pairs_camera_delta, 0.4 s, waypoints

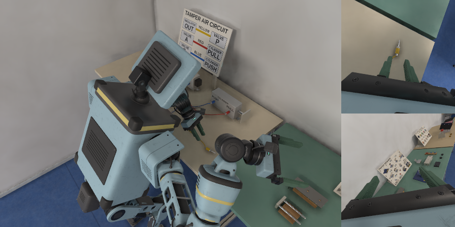R 364 142 703, 97 24 7, -16 82 -55, 110. L 152 115 1277, 47 82 32, -62 57 -54, 32. Base. Camera 1065, -4 -71 -70

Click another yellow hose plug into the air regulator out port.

R: position x=+0 y=+0 z=+0 | L: position x=+41 y=+65 z=+26 rotation rx=+0.2 ry=+0.3 rz=-0.4 | base forward=+0 left=+0 turn_left=+0.0
